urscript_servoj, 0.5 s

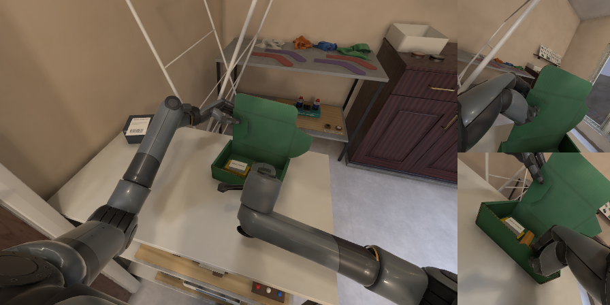R joints 42 26 -70 110 2 -88 82, 514 52 858, 16 1 -99, 99 2 16, 0, tips 17 45 120, 25 59 125, 6 57 123, -13 54 121. L joints 28 24 5 85 87 -61 6, 678 159 978, 0 -92 -39, -96 11 -27, 1, tips 17 -42 120, 25 -61 124, 6 -58 123, -13 -57 121. Torso joints 626. Base. Head 17 45. Camera 124 24 1384, 68 21 -70, 29 -96 0
servoj([0.7379, 0.4538, -1.2251, 1.9262, 0.0399, -1.5381, 1.4319]) # right
rq_move(255) # right
set_thumb([0.017, 0.045, 0.120]) # right
set_index([0.025, 0.059, 0.125]) # right
set_middle([0.006, 0.057, 0.123]) # right
set_ring([-0.013, 0.054, 0.121]) # right
servoj([0.4827, 0.4118, 0.0825, 1.4766, 1.5119, -1.0601, 0.1085]) # left
rq_move(252) # left
set_thumb([0.017, -0.042, 0.120]) # left
set_index([0.025, -0.061, 0.124]) # left
set_middle([0.006, -0.058, 0.123]) # left
set_ring([-0.013, -0.057, 0.121]) # left
set_torso([0.626])
set_base([0.000, 0.000, 0.0000])
set_head([0.2988, 0.7817])

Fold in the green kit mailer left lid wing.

servoj([0.7395, 0.4517, -1.2120, 1.9459, 0.0635, -1.5631, 1.4163]) # right
set_thumb([0.017, 0.042, 0.119]) # right
set_index([0.025, 0.062, 0.124]) # right
set_middle([0.006, 0.059, 0.123]) # right
set_ring([-0.013, 0.056, 0.121]) # right
servoj([0.6177, 0.4198, 0.0888, 1.2662, 1.6330, -1.2142, -0.0888]) # left
rq_move(241) # left
set_thumb([0.017, -0.039, 0.121]) # left
set_index([0.025, -0.064, 0.125]) # left
set_middle([0.006, -0.061, 0.123]) # left
set_ring([-0.013, -0.060, 0.121]) # left
set_base([0.000, 0.000, -0.0014])
